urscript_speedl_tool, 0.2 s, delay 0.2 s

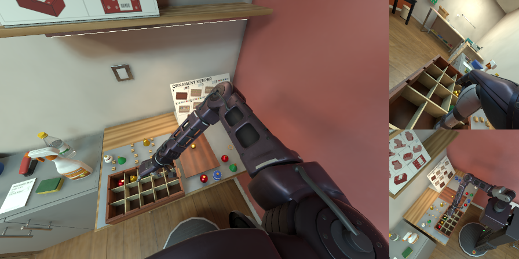R -202 580 203, -14 99 -5, -95 -15 -28, 59, tips 13 -10 103, 13 87 105, 5 36 64, -8 33 55, -18 33 50. Base. Head -20 50. Camera 703, 0 77 64, 100 0 0

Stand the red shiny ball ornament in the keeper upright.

speedl(in_tool([-0.023, 0.068, 0.011, 0.00, -0.12, 0.53]), a=5)
rq_move(138)
set_thumb([-0.001, 0.044, 0.000])
set_index([0.000, -0.049, -0.002])
set_middle([0.000, 0.000, 0.000])
set_ring([0.000, 0.000, 0.000])
set_little([0.000, 0.000, 0.000])
set_base([0.000, 0.000, 0.00])
set_head([0.00, 0.00])
